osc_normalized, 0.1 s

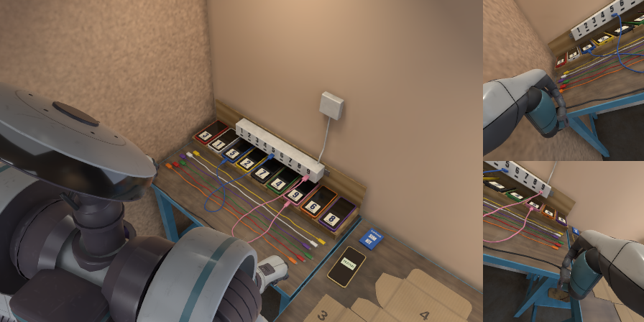R 356 -199 46, 17 -7 -98, 82 -54 18, 0, tips 25 44 133, 27 70 136, 9 55 84. L 544 363 47, 18 -5 -98, -98 8 -18, 0, tips 24 -47 133, 28 -66 136, 9 -55 88. Base. Camera -198 -361 1177, 62 29 -72, 41 -91 -1

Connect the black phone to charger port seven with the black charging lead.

[0.000, 0.000, 0.000, 0.000, 0.000, 0.000, 1.00, 0.000, 0.000, 0.000, 0.000, 0.000, 0.000, 0.000, 0.000, 0.000, 0.000, 0.000, 0.000, 0.000, 0.000, 0.000, 0.99, 0.000, 0.000, 0.000, 0.000, 0.000, 0.000, 0.000, 0.000, 0.000, 0.000, 0.000, 0.000]
